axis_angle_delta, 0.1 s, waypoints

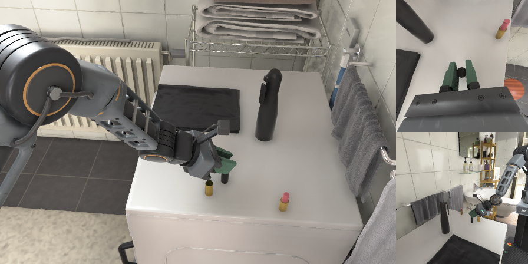R 540 -323 919, 44 -69 -58, -85 -53 -2, 18. Camera -19 -416 1551, 70 20 -69, 28 -96 0

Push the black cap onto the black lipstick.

position: 0.0 -0.1 -2.0; rotation: 0.79 0.61 0.11 1.5; gripper: 0.0
